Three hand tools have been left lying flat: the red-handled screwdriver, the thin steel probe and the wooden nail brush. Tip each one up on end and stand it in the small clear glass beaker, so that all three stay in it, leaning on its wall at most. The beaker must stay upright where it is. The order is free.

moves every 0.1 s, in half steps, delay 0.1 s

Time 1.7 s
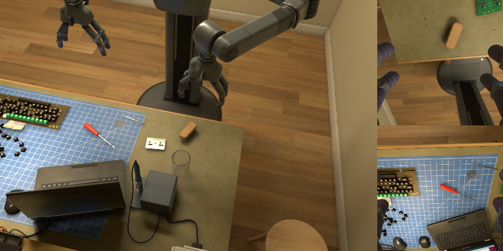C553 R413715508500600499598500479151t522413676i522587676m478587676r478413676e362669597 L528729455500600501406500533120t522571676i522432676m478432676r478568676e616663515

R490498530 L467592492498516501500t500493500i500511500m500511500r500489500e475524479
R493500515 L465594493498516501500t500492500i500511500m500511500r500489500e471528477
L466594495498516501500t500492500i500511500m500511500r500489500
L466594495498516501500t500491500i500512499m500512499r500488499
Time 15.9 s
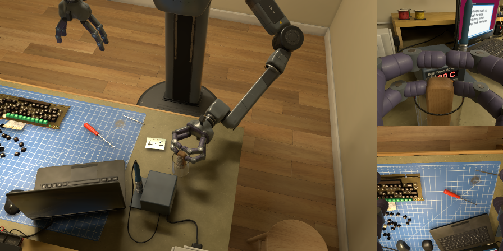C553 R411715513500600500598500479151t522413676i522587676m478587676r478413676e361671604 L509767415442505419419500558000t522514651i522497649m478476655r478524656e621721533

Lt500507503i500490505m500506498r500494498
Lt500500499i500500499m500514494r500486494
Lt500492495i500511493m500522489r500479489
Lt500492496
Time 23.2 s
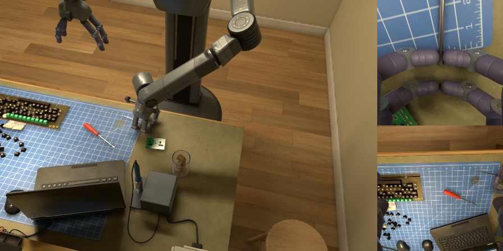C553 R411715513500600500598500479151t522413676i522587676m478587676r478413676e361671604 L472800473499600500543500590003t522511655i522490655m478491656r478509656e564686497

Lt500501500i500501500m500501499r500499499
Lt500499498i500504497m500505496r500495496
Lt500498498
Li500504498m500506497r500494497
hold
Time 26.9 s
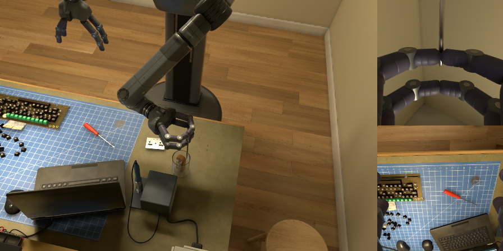C553 R411715513500600500598500479151t522413676i522587676m478587676r478413676e361671604 L517740413575499434566500575000t522509655i522491656m478493656r478507656e534669502

L502550503
Re500498500 L498556501500502500500e493548500
L499556498e500554500
L499556498503500498500e495560504
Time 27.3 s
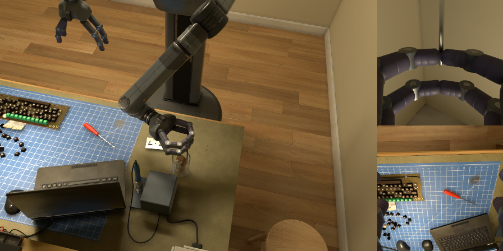C553 R411715513500600500598500480151t522413676i522587676m478587676r478413676e361671604 L517751414575499433567499575000t522509655i522491656m478493656r478507656e532678502

L496554495505500494500
L492546493507502492500
L492538493508502491500
L494526495508502494500
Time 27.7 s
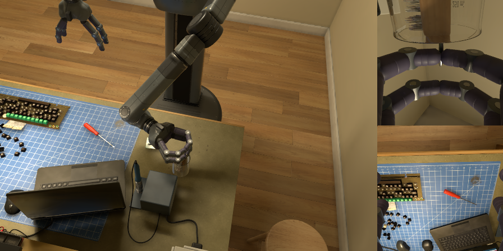C553 R411715513500600500598500479151t522413676i522587676m478587676r478413676e361671604 L516763412575498433566493575000t522509655i522491656m478493656r478507656e529690504

L496516495505502496500e498520504
L499508498e503514500
hold
hold
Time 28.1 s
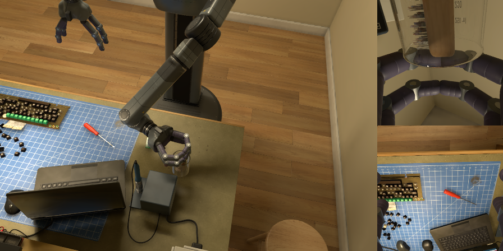C553 R411715513500600500598500479151t522413676i522587676m478587676r478413676e361671604 L516766411574498433566489574000t522509655i522491656m478493656r478507656e528696506

hold
Lt500497499i500506497m500506497r500494497
Lt500500499i500501500m500501500r500499500
Lt500502500i500498500m500499500r500501500
Lt500503500i500497500m500497500r500503500
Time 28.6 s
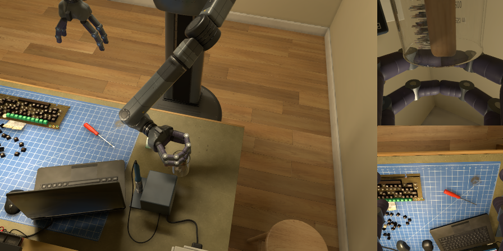C553 R411715513500600500598500480151t522413676i522587676m478587676r478413676e361671604 L516766412574498433567489574000t522509656i522491656m478493656r478507656e528695506

Lt500504500i500495500m500496499r500504499
Lt500509500i500491500m500490499r500510499
Lt500511501i500488500m500487500r500513500
Lt500508500
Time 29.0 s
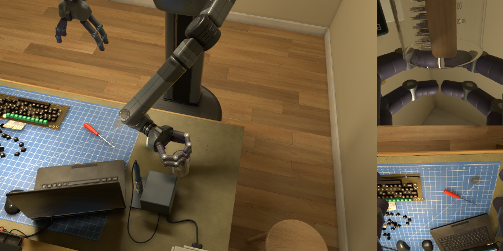C553 R411715513500600500598500479151t522413676i522587676m478587676r478413676e361671604 L516766412574498433567489574009t522514655i522486656m478488656r478512656e528695506

Lt500504500
Li500498500
hold
hold
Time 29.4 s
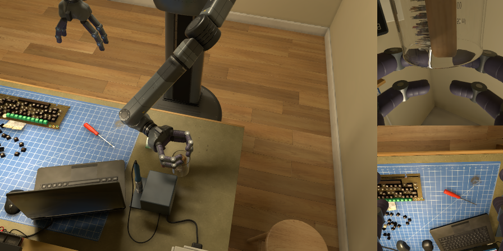C553 R411715513500600500598500479151t522413676i522587676m478587676r478413676e361671604 L516766412574498433567489574027t522523656i522477656m478477656r478523656e528695506

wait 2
R500514487500492500500t500508500i500492500m500492500r500508500 L498470501
R500532473500482500500t500512500i500488500m500488500r500512500 L501438502
R500544463500474500500t500511500i500489500m500489500r500511500 L523414491
R502550456500470500500t500508499i500490499m500490499r500510499 L550406480
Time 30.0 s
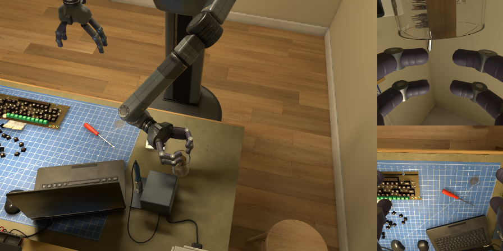C553 R410718510500600500599500486140t522420676i522580676m478580676r478420676e361671602 L515759412574498433567489573027t522523656i522477656m478477656r478523656e530689504

R503556450500468500500t500505500i500489500m500489500r500511500 L578416467498498501500
R504562448498464501500t500505500i500489500m500489500r500511500 L596434459497498502500
R504564445498464501500t500506500i500488500m500488500r500512500 L604446453497498502500
R501564444497464500500t500508500i500489500m500489500r500511500e512502452 L604448453497498502500
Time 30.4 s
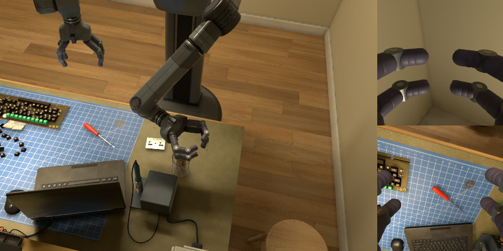C553 R411731499500600501599500512118t522429676i522567676m478567676r478433676e363672593 L531741405574498433567491574027t522523656i522477656m478477656r478523656e544671499

R500564443497462500500t500508500i500489500m500489500r500511500e511504454 L604450453
R500562446497462500500t500508500i500488500m500488500r500512500e515506449 L606450454498500501500
R502564446498464501500t500509500i500488500m500488500r500512500 L606448454497500502500e570466503
R501562444497464500500t500509500i500488500m500488500r500512500 L606448454e572472507
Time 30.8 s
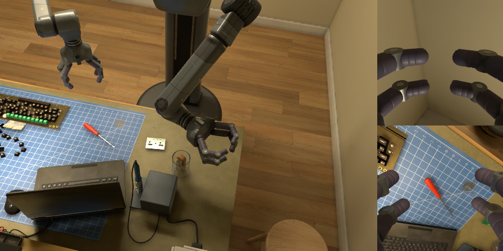C553 R411746487500600501592499539095t522439676i522553676m478553676r478447676e365673582 L554730395574498433567493574027t522523656i522477656m478477656r478523656e559660498

R501564447497464500500t500509500i500488500m500488500r500512500 L604450453498500504500e583486508
R501566447497466500500t500509500i500488500m500488500r500512500 L603448454e574486510
R502568452498468501500t500511500i500488500m500488500r500512500 L604450456498500501500e558486512
R501568457498472501500t500512500i500489500m500489500r500511500 L603448454497500502500
